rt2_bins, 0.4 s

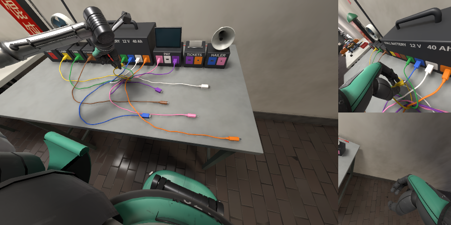R 394 -386 360, 1 1 -100, 96 -27 0, 24, tips 15 27 124, 24 66 125, 6 66 125, -10 40 66, -21 39 59. L 507 443 84, 13 1 -99, -32 -95 -5, 6, tips 15 -34 124, 24 -56 126, 6 -55 125, -10 -43 56, -22 -42 51. Base. Head 21 46. Camera 162 29 387, 48 25 -84, 35 -93 -8

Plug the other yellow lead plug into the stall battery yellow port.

0 128 128 128 128 128 128 192 128 128 128 128 128 128 128 128 128 128 128 128 128 128 128 101 212 128 126 127 203 255 128 128 128 128 128 128 128 128 128 128 128 128 128 128 128 128 128 128 128 128
